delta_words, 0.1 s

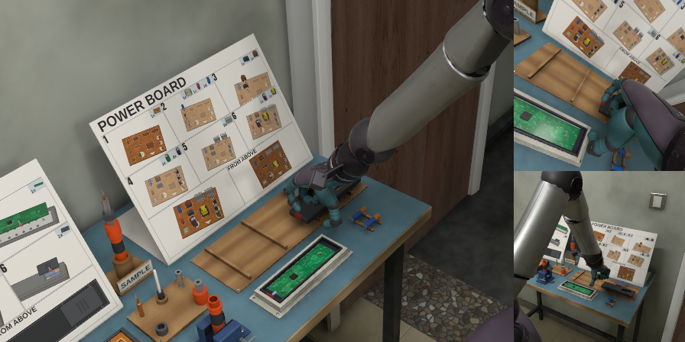R 23 845 954, -6 100 -6, -71 0 70, 37, tips 15 11 113, 15 83 114, 6 43 74, -9 40 65, -22 39 59. Camera 903, -6 60 80, 100 9 0

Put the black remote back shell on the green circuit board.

R right 21 down 1 away 60 tipaway 2 tipright 2t500500499i500499500m500500500r500500500l500500500
